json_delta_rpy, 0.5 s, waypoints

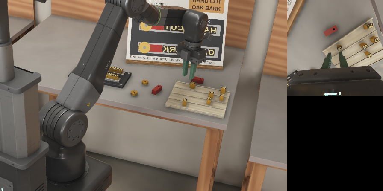R 644 -172 915, 0 0 -100, -29 -96 0, 24. Camera -920 -749 1800, 77 38 -52, 48 -88 7

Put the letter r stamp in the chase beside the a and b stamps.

{"arm": {"position": {"x": 11.2, "y": -23.3, "z": -12.8}, "rotation": {"roll": 0.0, "pitch": -0.3, "yaw": 5.5}}}
